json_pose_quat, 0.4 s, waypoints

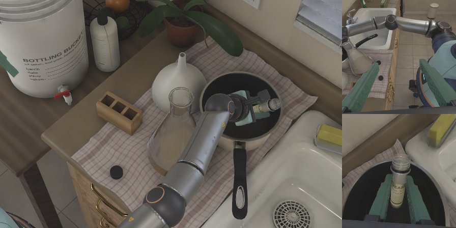R 782 -220 121, 72 -15 -67, -52 -76 -39, 26. L 265 123 441, 8 -83 -56, -99 -12 4, 80. Camera 9 -544 1339, 41 34 -84, 66 -75 2
{"right": {"position": [0.782, -0.220, 0.121], "rotation": [0.070, -0.849, 0.341, -0.398], "gripper": 0.026}, "left": {"position": [0.265, 0.123, 0.441], "rotation": [0.325, 0.667, -0.578, 0.340], "gripper": 0.080}}

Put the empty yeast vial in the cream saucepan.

{"right": {"position": [0.783, -0.219, 0.080], "rotation": [0.071, -0.848, 0.341, -0.399], "gripper": 0.000}}
